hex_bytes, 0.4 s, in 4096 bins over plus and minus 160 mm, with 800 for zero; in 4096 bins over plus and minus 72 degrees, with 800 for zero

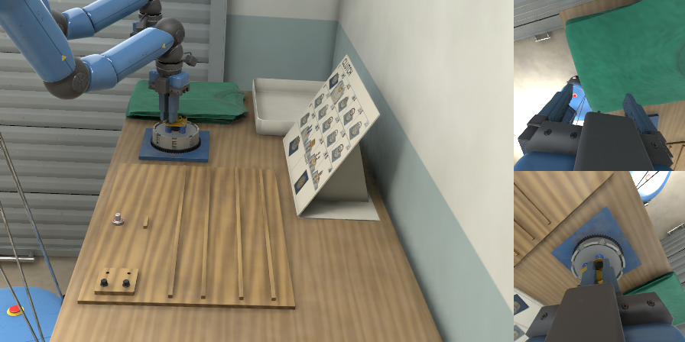R -185 678 1606, 0 100 0, -92 0 40, 15. L -278 640 1919, 0 100 0, 94 0 -35, 94. Base. Camera 777, 3 46 89, 100 -7 0

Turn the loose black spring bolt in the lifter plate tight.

8048067FC7FF7FF389D71800800800800800800000800800800
